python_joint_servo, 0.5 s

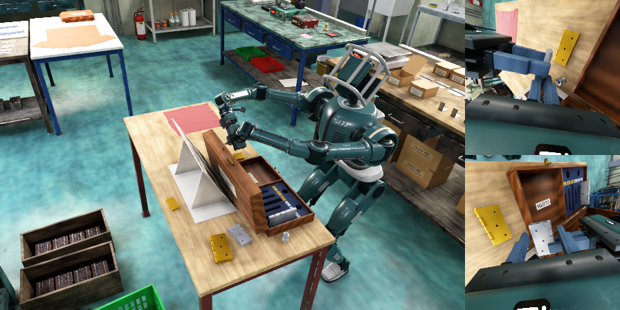R joints 86 53 -75 80 -55 81 -153, 525 -210 144, 0 71 -71, 1 71 71, 57. L joints 96 -5 -89 46 125 -60 44, 555 -191 151, 0 -71 -70, 1 70 -71, 8. Torso joints 285. Base. Camera 1156 1050 1066, -36 -73 -58, -90 43 2
right.servo_j([1.504, 0.931, -1.300, 1.394, -0.952, 1.412, -2.666])
right.gripper.move(0.057)
left.servo_j([1.676, -0.094, -1.555, 0.810, 2.175, -1.040, 0.772])
left.gripper.move(0.008)
torso.move(0.285)
base.move(0.000, 0.000, 0.000)

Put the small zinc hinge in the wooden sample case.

right.servo_j([1.550, 0.939, -1.297, 1.362, -0.941, 1.472, -2.618])
right.gripper.move(0.076)
left.servo_j([1.717, -0.027, -1.614, 0.894, 2.200, -1.051, 0.801])
left.gripper.move(0.000)
